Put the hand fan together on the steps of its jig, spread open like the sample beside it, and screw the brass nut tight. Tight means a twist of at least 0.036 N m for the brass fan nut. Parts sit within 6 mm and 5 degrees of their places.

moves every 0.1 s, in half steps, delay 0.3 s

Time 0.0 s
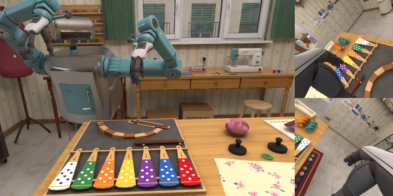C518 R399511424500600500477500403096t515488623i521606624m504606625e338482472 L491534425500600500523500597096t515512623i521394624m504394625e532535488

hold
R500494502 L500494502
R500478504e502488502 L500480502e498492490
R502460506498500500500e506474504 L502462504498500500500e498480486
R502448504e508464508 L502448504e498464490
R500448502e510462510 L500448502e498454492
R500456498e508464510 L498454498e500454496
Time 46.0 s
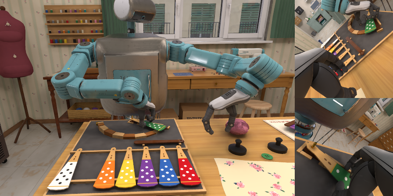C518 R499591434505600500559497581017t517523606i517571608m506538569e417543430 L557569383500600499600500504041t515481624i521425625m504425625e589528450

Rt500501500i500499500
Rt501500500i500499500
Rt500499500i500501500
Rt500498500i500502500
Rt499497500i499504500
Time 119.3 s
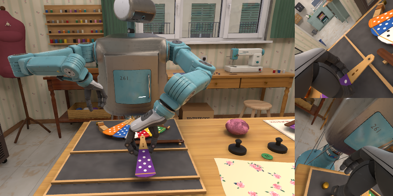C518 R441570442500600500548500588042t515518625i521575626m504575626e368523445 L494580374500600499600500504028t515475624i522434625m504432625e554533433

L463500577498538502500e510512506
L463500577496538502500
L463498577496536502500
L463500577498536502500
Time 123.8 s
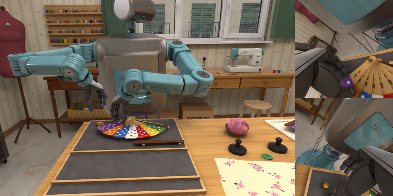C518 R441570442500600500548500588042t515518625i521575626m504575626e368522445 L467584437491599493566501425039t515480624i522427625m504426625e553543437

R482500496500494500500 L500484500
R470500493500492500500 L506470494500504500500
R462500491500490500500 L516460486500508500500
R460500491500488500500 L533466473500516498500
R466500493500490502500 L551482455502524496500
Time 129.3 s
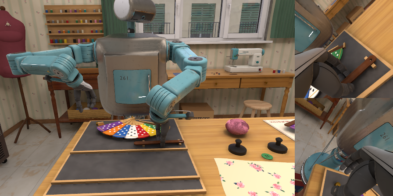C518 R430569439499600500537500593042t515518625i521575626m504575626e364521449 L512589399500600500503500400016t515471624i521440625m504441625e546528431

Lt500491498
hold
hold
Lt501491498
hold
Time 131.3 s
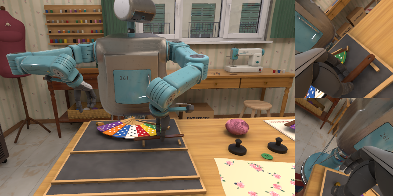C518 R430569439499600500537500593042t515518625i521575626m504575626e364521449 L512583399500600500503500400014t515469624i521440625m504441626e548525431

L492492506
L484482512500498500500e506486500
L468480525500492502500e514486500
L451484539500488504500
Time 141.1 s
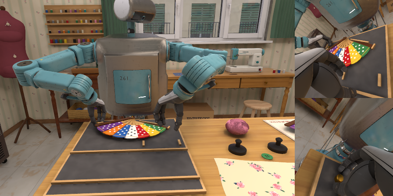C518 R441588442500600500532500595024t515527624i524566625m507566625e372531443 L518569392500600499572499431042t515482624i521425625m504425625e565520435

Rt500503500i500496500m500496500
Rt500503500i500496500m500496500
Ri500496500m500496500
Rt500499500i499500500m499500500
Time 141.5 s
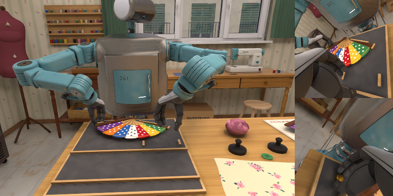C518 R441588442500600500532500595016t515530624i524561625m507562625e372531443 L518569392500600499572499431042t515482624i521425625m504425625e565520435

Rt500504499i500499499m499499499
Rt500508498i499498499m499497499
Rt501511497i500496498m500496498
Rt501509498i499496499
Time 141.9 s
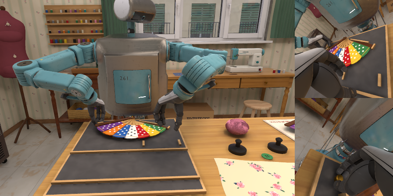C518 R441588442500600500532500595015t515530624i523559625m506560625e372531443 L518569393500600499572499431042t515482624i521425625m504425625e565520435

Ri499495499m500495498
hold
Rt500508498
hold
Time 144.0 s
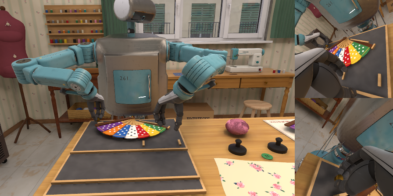C518 R441582442500600500532500595011t515533624i523559625m506559625e372529443 L518569393500600499572499431042t515482624i521425625m504425625e565520435

R502488500500498500500
R504478500500494500500e504484494
R508480502500484500500
R514492504500474500500
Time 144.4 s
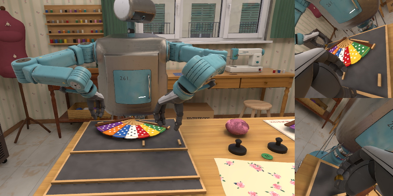C518 R441580442500600500532500595011t515533624i523559625m506559625e372528442 L517569392500600499572499431042t515482624i521425625m504425625e565520435

R520498504500466500500
R522500506500462500500
R522500506500462500500
R522500506500462500500
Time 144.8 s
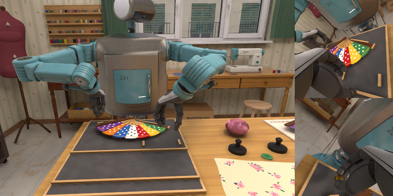C518 R444578442500600500515500599011t515533624i523559625m506559625e377527438 L518569392500600499572499431042t515482624i521425625m504425625e565520435

R522500506500462500500
R522500506500462500500e546494477
R522498506500462500500
R522498504500462500500
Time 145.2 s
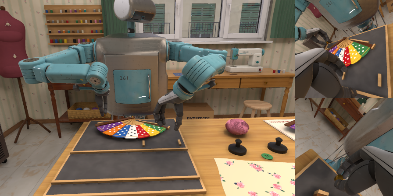C518 R449578444500600500486500599011t515533624i523559625m506559625e387528433 L518569392500600499572499431042t515482624i521425625m504425625e565520435

R522500504498462500500e548480481
R522500506498462500500e550468481
R522498506500462500500e550460483
R522500506500462500500e552466487
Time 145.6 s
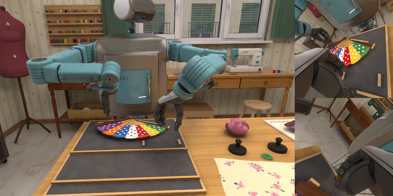C518 R453578445500600500459500591011t515533624i523559625m506559625e398525429 L517569392500600499572499431042t515482624i521425625m504425625e565520435

R522500506500462500500e552464491
R522500506500464500500e552470493
R522500504500464500500
R522500504500462500500
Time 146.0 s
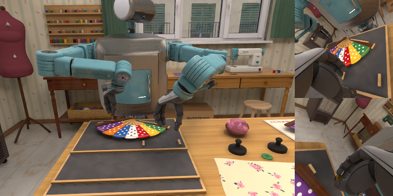C518 R458577446500600500438500578011t515533624i523559625m506559625e406519426 L518569392500600499572499431042t515482624i521425625m504425625e565520435

R522500506500462500500e546490499
R522500508500462500500e550472501
R522500506498462500500e548472503
R522502504500462500500e546488505
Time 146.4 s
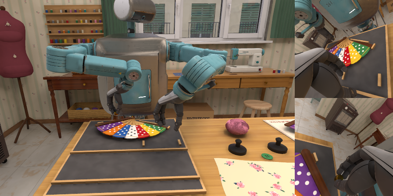C518 R463578448500600500417500555011t515533624i523559625m506559625e419515425 L517569392500600499572499431042t515482624i521425625m504425625e565520435

R522502504500462500500
R522500506500462500500e534514505
R522500506500462500500e530534505
R522502506500462500500e526532504
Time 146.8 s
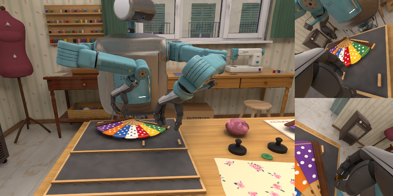C518 R468578449500600500404500529011t515533624i523559625m506559625e429511426 L518569392500600499572499431042t515482624i521425625m504425625e565520435

R522502506500462500500
R522500506500462500500
R522502506500462500500e528506507
R520502504500462500500e524510506
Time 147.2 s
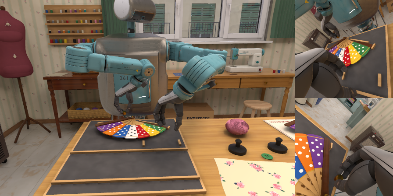C518 R472578450500600500400500501011t515533624i523559625m506559625e435517427 L517569392500600499572499431042t515482624i521425625m504425625e565520435

R520500506500466498500
R518500506498470498500
R514500504498478500500
R508500500500486500500
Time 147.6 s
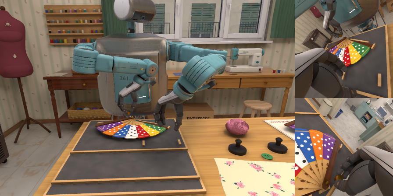C518 R476578451500600500403500477011t515533624i523559625m506559625e439518428 L518569392500600499572499431042t515482624i521425625m504425625e565520435

R504500500
R500500500500498500500
hold
R500500500
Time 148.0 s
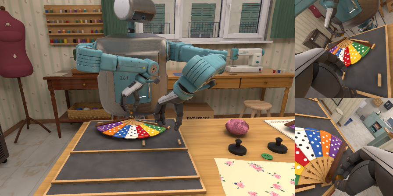C518 R479578452500600500407500463011t515533624i523559625m506559625e443517429 L518569392500600499572499431042t515482624i521425625m504425625e565520435

hold
R502500496500500496500
R502502492500500492500
R502502488498500488500
R502502486498500486500
R502500488500502488500
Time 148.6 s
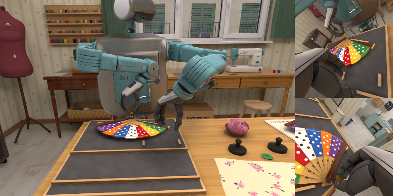C518 R479578451501600499407501462011t515533624i523559625m506559625e442517429 L518569393500600499572499431042t515482624i521425625m504425625e565520435

R502500490500500492500
R502502494500500494500
hold
R500502500
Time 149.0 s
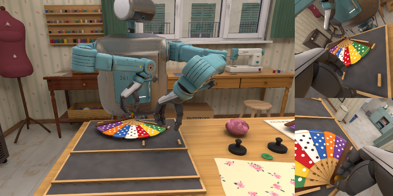C518 R480579449511599499408509463011t515533624i523559625m506559625e437517428 L517569392500600499572499431042t515482624i521425625m504425625e565520435

R500504498
R500506498
R500506500
R500506500
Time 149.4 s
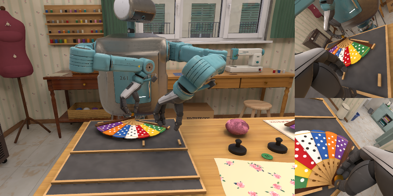C518 R480579448513599499408511463011t515533624i523559625m506559625e437517427 L518569392500600499572499431042t515482624i521425625m504425625e565520435

R500506500
hold
R500502500e498512500
R500502500
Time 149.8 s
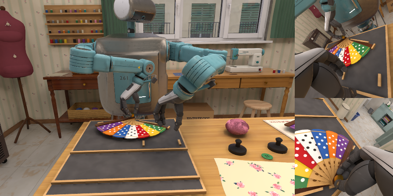C518 R480581448513599499408511463011t515533624i523559625m506559625e437518427 L518569393500600499572499431042t515482624i521425625m504425625e565520435

hold
hold
Rt501504499i500498499m500498499
Rt500499500i500499500m500499500
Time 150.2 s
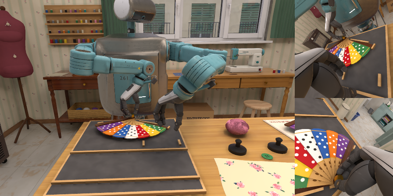C518 R480581448512599499408511463011t515533623i523559625m506559625e437519427 L518569393500600499572499431042t515482624i521425625m504425625e565520435

Ri500501500m500501500
Rt500499500i500502500m500502500
Rt500498500i500503500m500503500
Rt500497500i500503500m500503500
hold
Ri500504500m500503500
hold
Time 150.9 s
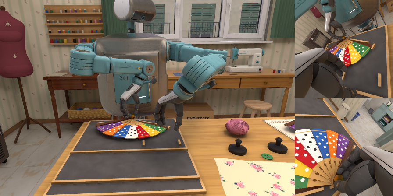C518 R480581448512599499408511463017t515530624i524562625m506562625e437519427 L518569392500600499572499431042t515482624i521425625m504425625e565520435

hold
R500500500500500504500t500500501m500501501
R502500500500500510500
R504498500502500516500m500501500
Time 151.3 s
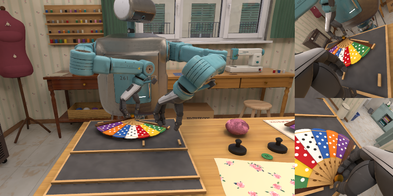C518 R480581448512599499408511463022t515528624i524565625m506565625e437519427 L518569392500600499572499431042t515482624i521425625m504425625e565520435

R506498500502500518500
R504498500502500514500
R502500500
hold
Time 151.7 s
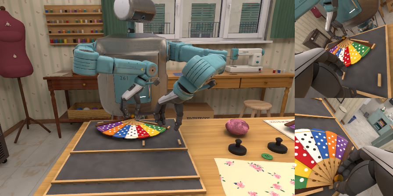C518 R481581448502600500407502463022t515528625i524566625m506566625e441519429 L518569392500600499572499431042t515482624i521425625m504425625e565520435

Rt500499500
hold
Rt500506500i500495500m500496500
Rt500506500
Rt500506500i500494500m500495500
Rt500501500i500494500m500495500
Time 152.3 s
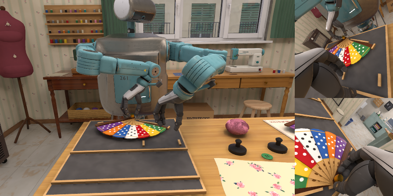C518 R481581448500600500407500463023t515528625i524566625m506566625e443519429 L518569393500600499572499431042t515482624i521425625m504425625e565520435

Ri500499499m500495500
Rt500505498i499498499m500500499
Rt501510497i499498499m500499499
Rt501512497i499496499m500498498
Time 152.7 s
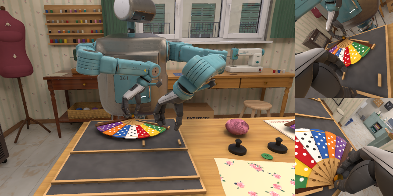C518 R481581448500600500407500463013t515532625i524560626m506560626e443519429 L518569393500600499572499431042t515482624i521425625m504425625e565520435

Rt501510497
Ri499495498m500496498
R500502500500524500500i499494498e500498500
R500502498500568500500
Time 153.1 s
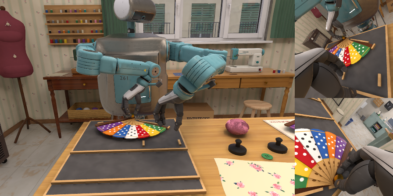C518 R481581448500600500407500463011t515534624i524560626m507561625e443519429 L518569393500600499572499431042t515482624i521425625m504425625e565520435

R500502498500598500500
R498502498500608500500t501510497
R498502500500608500500e462520491
R498502500500608500500
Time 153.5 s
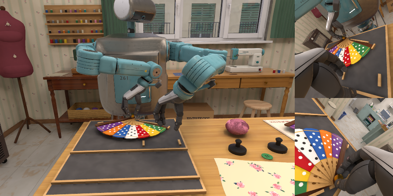C518 R481581448500600500400500494011t515534624i524560625m507561625e441522429 L518569393500600499572499431042t515482624i521425625m504425625e565520435

R498502498500610500500
R498502498500610500500e428514491
R500502500500610500500
R500500500500610500500e410510498
